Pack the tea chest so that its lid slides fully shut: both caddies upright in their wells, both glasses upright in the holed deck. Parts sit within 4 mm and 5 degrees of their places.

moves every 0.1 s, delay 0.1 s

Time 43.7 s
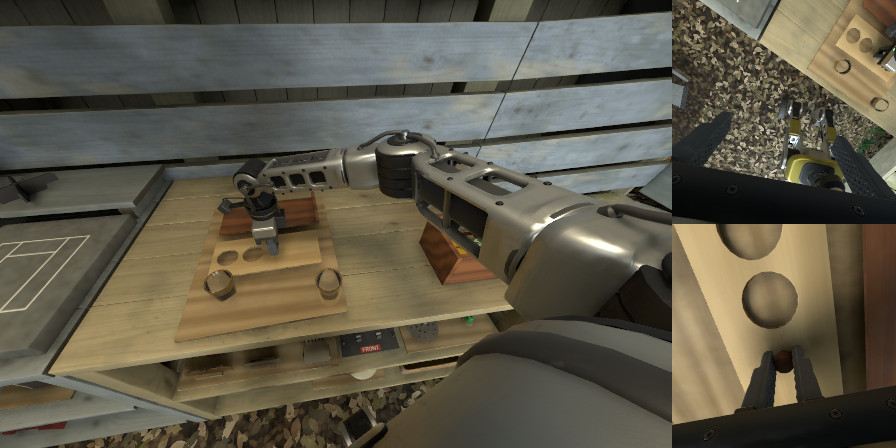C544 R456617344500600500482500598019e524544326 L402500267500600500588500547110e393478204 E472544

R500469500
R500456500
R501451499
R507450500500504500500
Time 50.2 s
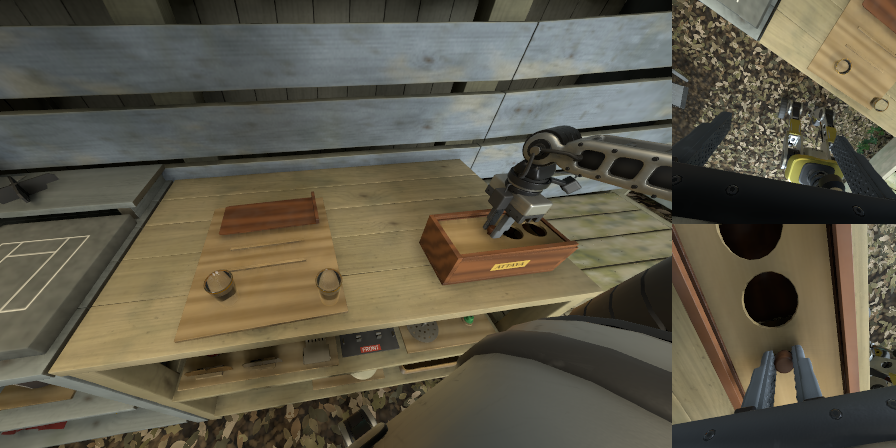C544 R591600343499600500514500401019e616532276 L402500267500600500588500547110e393478204 E472544

R501510500
R500507500
R500506500
R500504500
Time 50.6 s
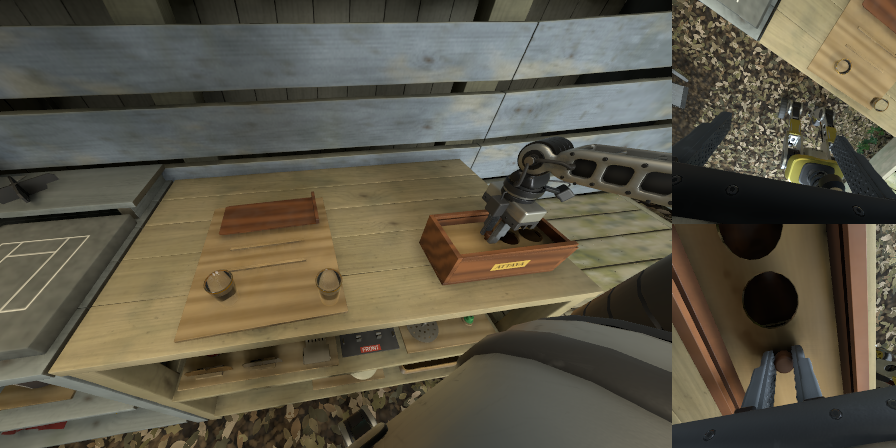C544 R592604343499600500514500401019e616532277 L402500267500600500588500547110e393478204 E472544

R500502500
R500501500
hold
hold
R500501500500500500526
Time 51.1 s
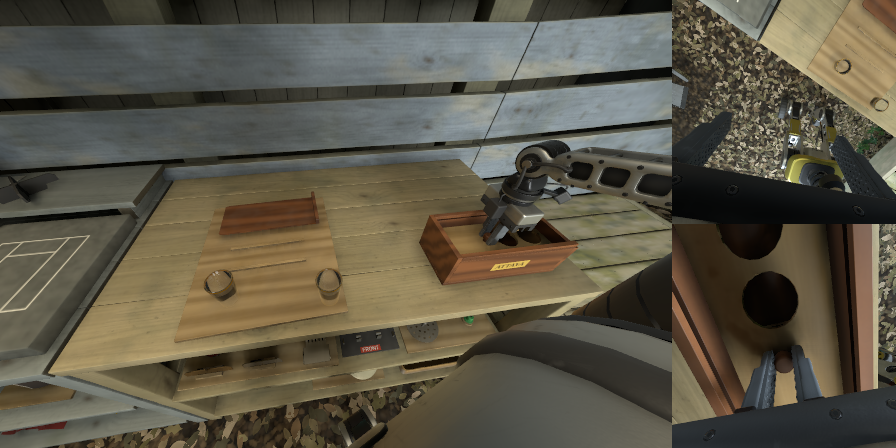C544 R592606343499600500514500401019e616532278 L402500267500600500588500547110e393478204 E472544

hold
R500500500
hold
hold
hold
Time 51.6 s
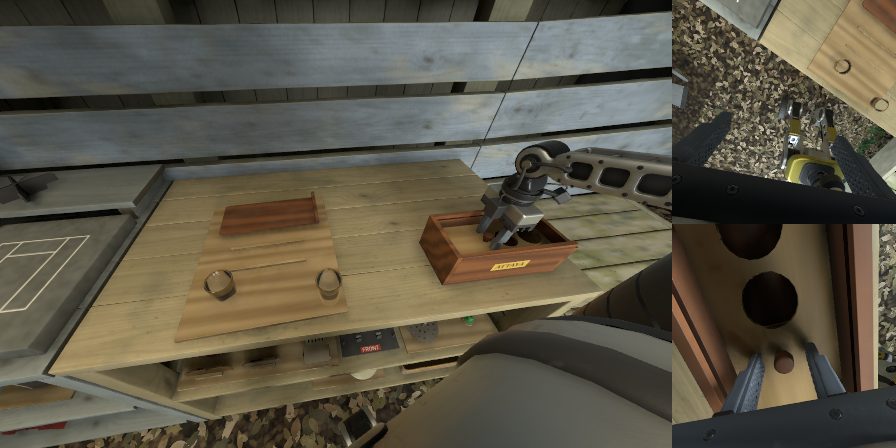C544 R592606343499600500514500401045e616531278 L402500267500600500588500547110e393478204 E472544

R499483500
R497466499500499500500e502504492
R488458496500496500500
R478459493500494500535
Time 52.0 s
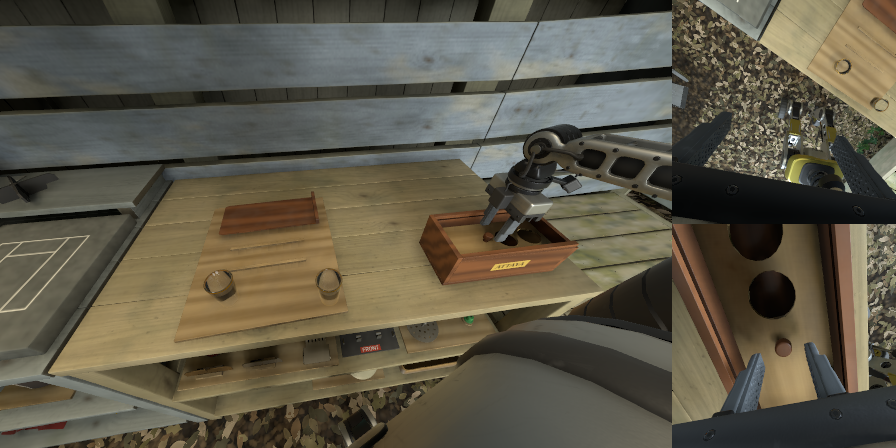C544 R590596343499600500515501401045e616532276 L402499267500600500588500547110e393478204 E472544

R466468489500491500500
R457479486500489500500
R452489485499487500500
R451495485499487500500
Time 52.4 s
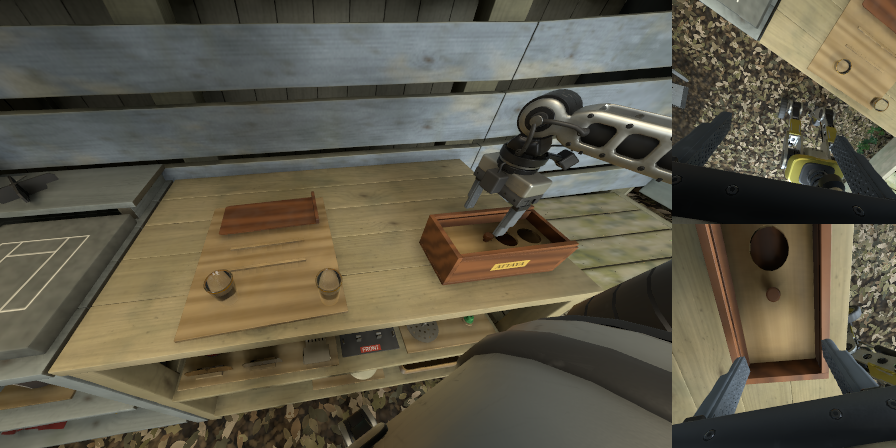C544 R575584338499600501529501404080e616532277 L402499267500600500588500547110e393478204 E472544

R450498485499487500500
R450500484500487500500
R450500484500487500500
R450500485500487501500
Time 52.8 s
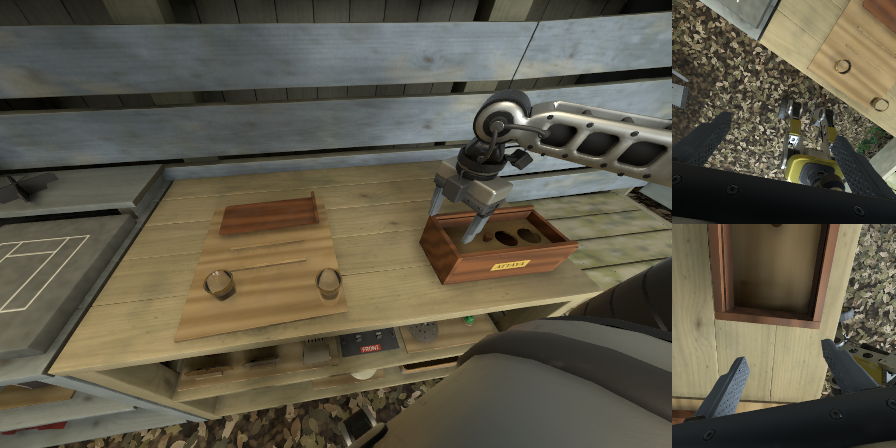C544 R553583331500600500547500412080e612530287 L402499267500600500588500547110e393478204 E472544

R450500485500486501500
R450500484500486500500e473494537 Le500500499
R450500484500487500500
R450500485500487500500
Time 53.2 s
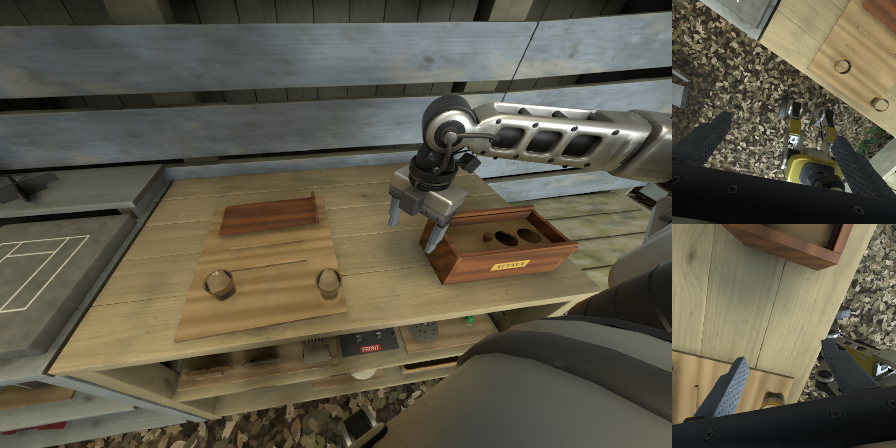C544 R531583324500600501564500423080e602529302 L402499267500600500588500547110e393478204 E472544

R451501485499487500500
R451501485499487501500
R451504485500487501500
R452508485500487501500
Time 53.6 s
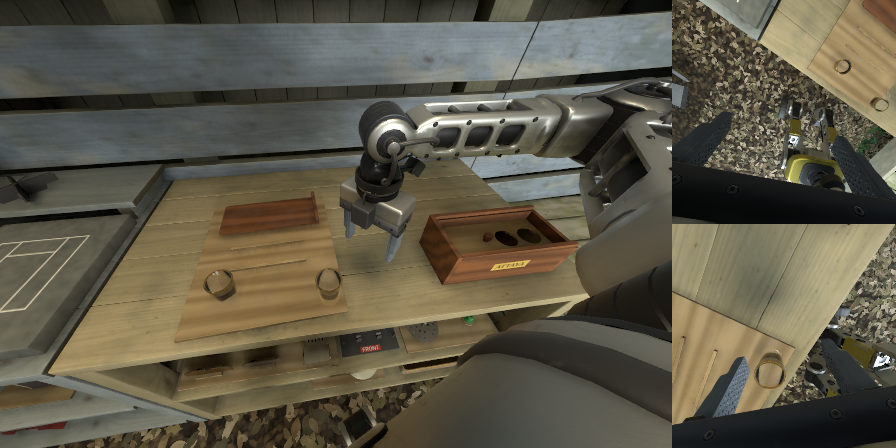C544 R507584317500600500580500439080e579527321 L402499267500600500588500547110e393478204 E472544

R459515487500490500500e455500519
R469520490500492500500e465505513
R481520494500495501500e480509507
R491518497500497501500e490508503
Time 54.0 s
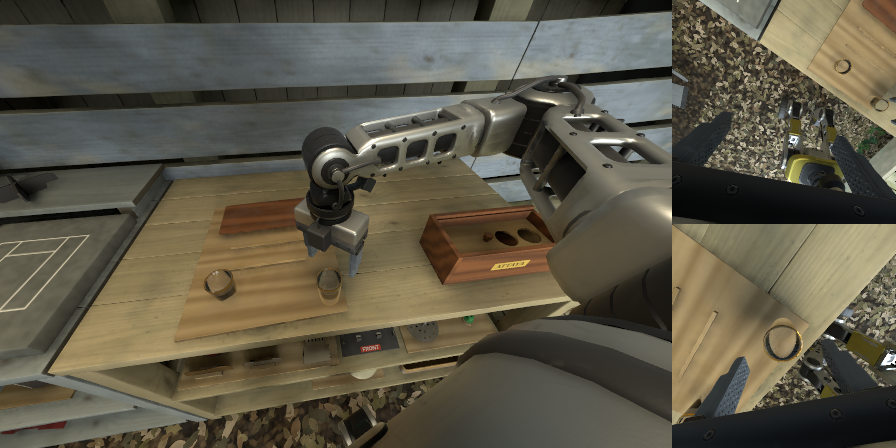C544 R493592312500600500586500450080e564530327 L402500267500600500588500547110e393478204 E472544

R497512499
hold
hold
hold
R502508500500501500500
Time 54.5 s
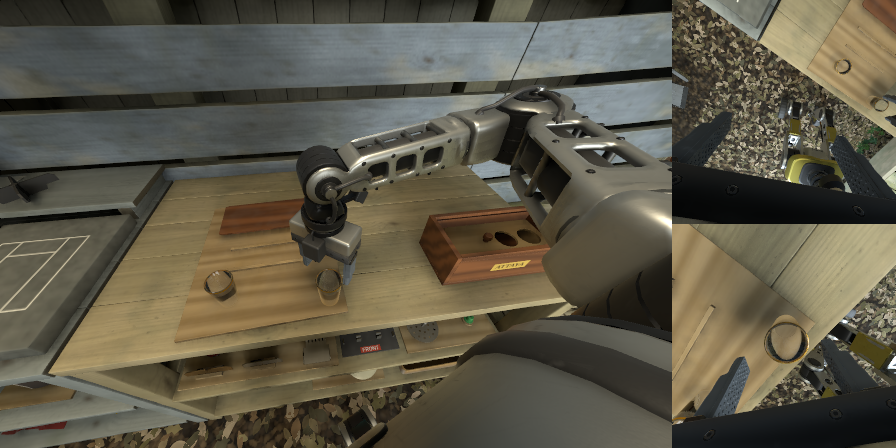C544 R493595312500600500587500451080e562530328 L402500267500600500588500547110e393478204 E472544

R502516500
R502520499
R501520499
R501517500
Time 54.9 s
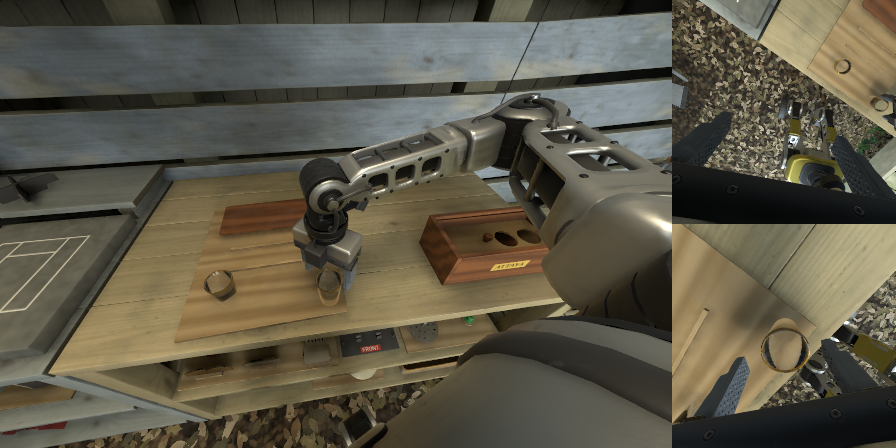C544 R493600312500600500587500450080e562533328 L402500267500600500588500547110e393478204 E472544

R501512500
R500506500
hold
hold
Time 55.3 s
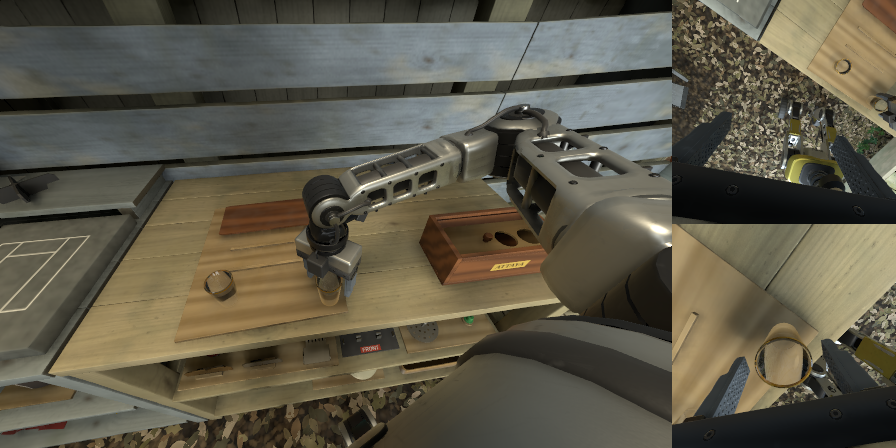C544 R493606312500600500587500450080e562536327 L402500267500600500588500547110e393478204 E472544

R500500500500500500483
hold
hold
hold
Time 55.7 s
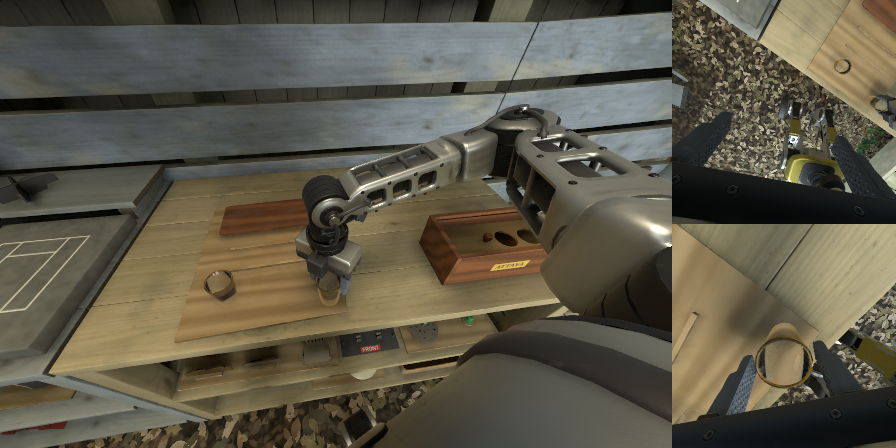C544 R493606312500600500587500450063e562536327 L402500267500600500588500547110e393478204 E472544

R500500500500500500486
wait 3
R500500500500500500494
hold
hold
R500486500
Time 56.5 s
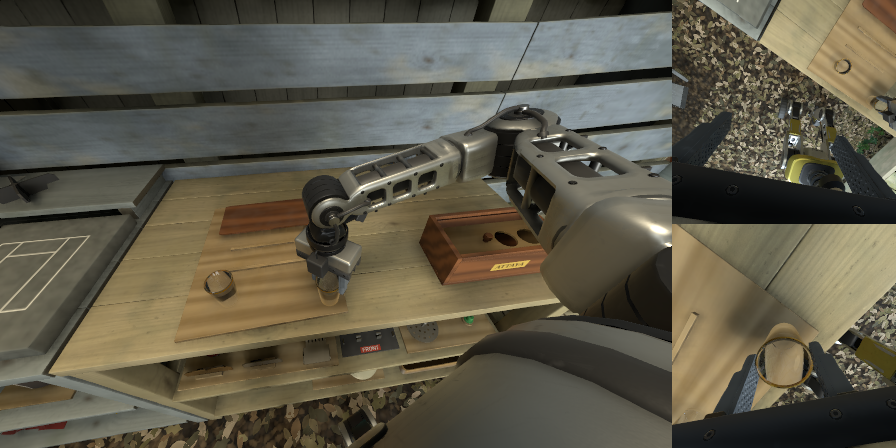C544 R493606312500600500587500450054e562536327 L402500267500600500588500547110e393478204 E472544

R500470500
R500457500
R501450500e505474499
R506449501500502500500
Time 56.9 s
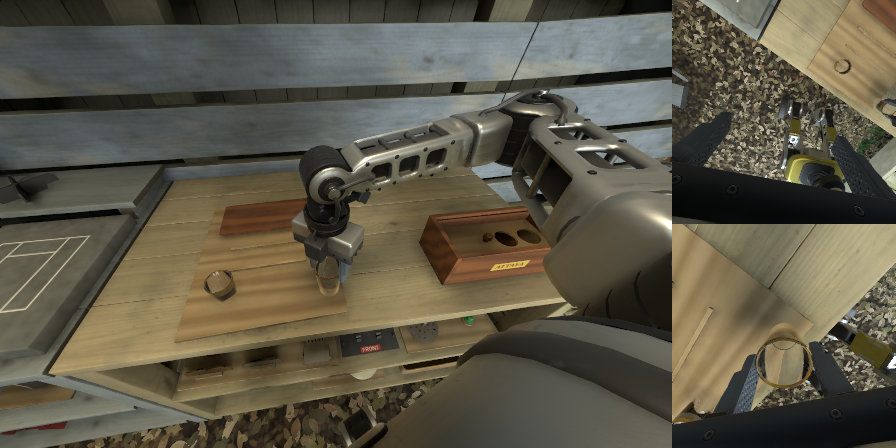C544 R493592312500600500587500450054e563531327 L402500267500600500588500547110e393478204 E472544

R514452504500504500500
R528462508500506500500
R540474512500509500500
R547486514499511500500
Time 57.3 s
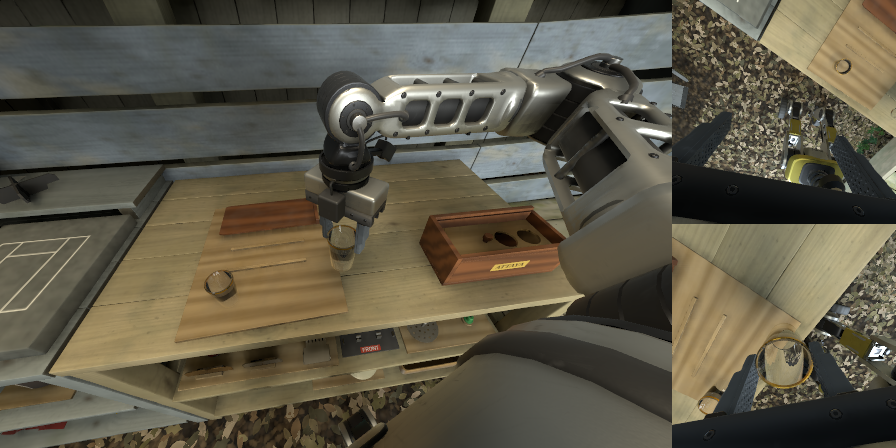C544 R502573314499600500583501444054e572522324 L402500267500600500588500547110e393478204 E472544

R549494514499511500500
R550498515500511499500
R551499515500512499500
R551500515500512499500
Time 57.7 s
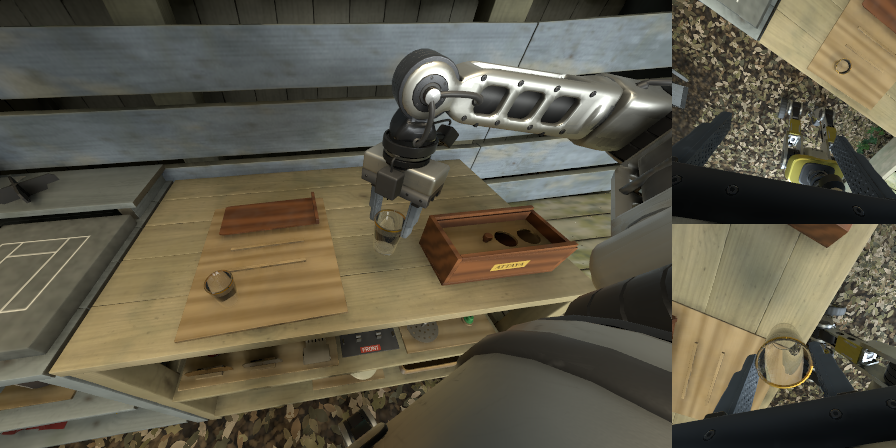C544 R526571321499600500570500429054e597526308 L402500267500600500588500547110e393478204 E472544

R551500515500512499500
R551500515500512500500
R551500515500512500500
R550500515500511499500e518509466
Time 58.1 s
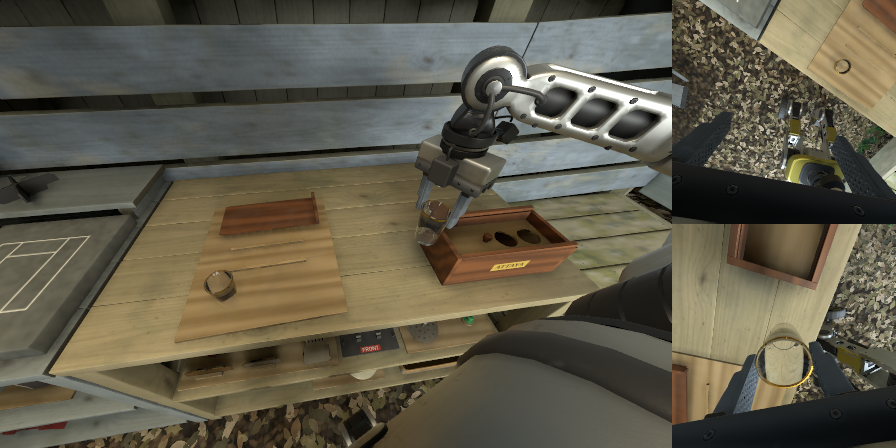C544 R546571327499600499558500419054e607529296 L402500267500600500588500547110e393478204 E472544

R550500515500511499500e514509470
R550500515500512500500e510509474
R551500515501512500500
R551500515501512499500
